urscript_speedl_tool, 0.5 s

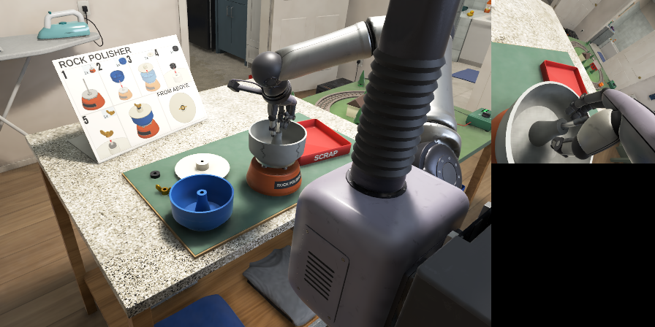R 92 422 819, 0 100 0, 51 0 86, 35, tips 13 14 105, 20 62 106, 5 62 105, -9 34 55. Base. Camera 1471, 1 54 84, 100 -3 0

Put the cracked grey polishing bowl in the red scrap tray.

speedl(in_tool([0.001, -0.001, 0.011, 0.00, 0.00, 0.00]), a=5)
rq_move(196)
set_thumb([0.000, 0.012, 0.000])
set_index([0.000, -0.019, 0.000])
set_middle([0.000, -0.016, 0.000])
set_ring([0.000, 0.000, 0.000])
set_base([0.000, 0.000, 0.000])
